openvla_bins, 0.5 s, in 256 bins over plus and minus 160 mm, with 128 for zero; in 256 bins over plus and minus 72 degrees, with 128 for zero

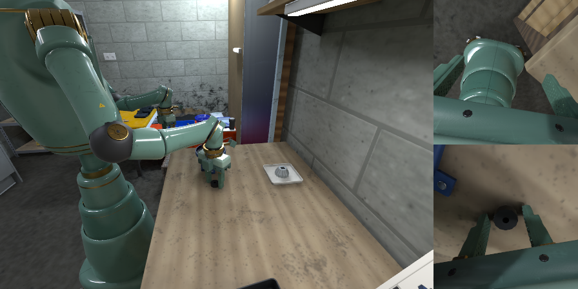R -7 138 717, 3 89 46, 78 27 -56, 46. L -241 -45 1000, 2 89 46, 56 37 -74, 110. Base. Camera 473, -3 -89 -46

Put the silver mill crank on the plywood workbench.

126 108 119 128 128 128 130 128 128 128 128 128 128 255 128 128 128
